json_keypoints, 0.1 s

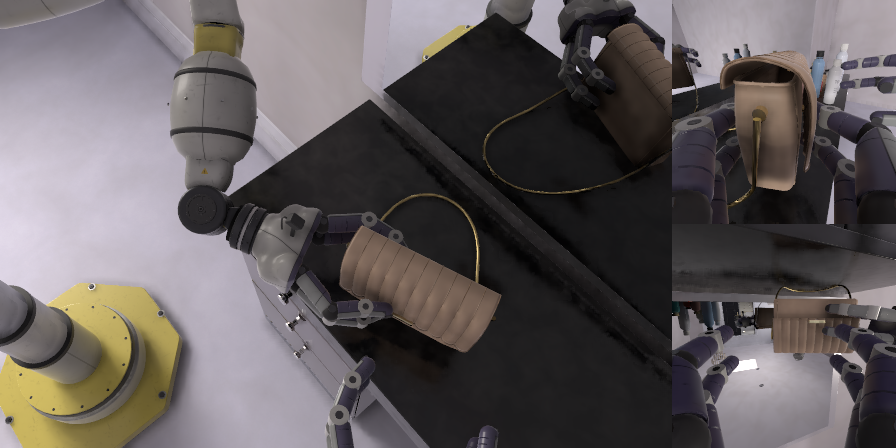R 969 -131 172, 34 92 -17, -94 35 0, 169, tips 29 -98 235, 29 97 235, -29 97 235, -29 -97 235. L 899 72 132, 97 -20 -15, -20 -98 -1, 76, tips 29 50 234, 29 -52 234, -29 -56 234, -29 37 234. Camera 863 -272 1018, -7 45 -89, 99 16 0
{"right": {"points": [927.7, -241.7, 192.8, 1057.5, -163.9, 171.8, 880.3, -98.0, 171.9], "thumb": [29.5, -97.6, 234.7], "index": [29.5, 97.1, 234.7], "middle": [-29.5, 97.1, 234.7], "ring": [-29.5, -97.5, 234.7]}, "left": {"points": [782.3, 96.1, 149.8, 888.9, 25.2, 131.9, 908.3, 119.4, 132.5], "thumb": [29.4, 50.2, 234.0], "index": [29.5, -51.6, 234.1], "middle": [-29.5, -56.0, 234.0], "ring": [-29.5, 37.3, 233.6]}}

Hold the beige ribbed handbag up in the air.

{"right": {"points": [926.2, -242.6, 193.5, 1056.2, -164.6, 172.3, 877.9, -99.0, 172.4], "thumb": [29.5, -98.3, 234.8], "index": [29.5, 97.5, 234.6], "middle": [-29.5, 97.5, 234.6], "ring": [-29.5, -97.4, 234.6]}, "left": {"points": [786.2, 116.7, 185.7, 885.2, 39.3, 169.3, 911.9, 116.0, 169.5], "thumb": [29.5, 22.4, 226.2], "index": [29.5, -11.7, 223.2], "middle": [-29.5, -16.1, 224.2], "ring": [-29.5, -1.0, 218.9]}}
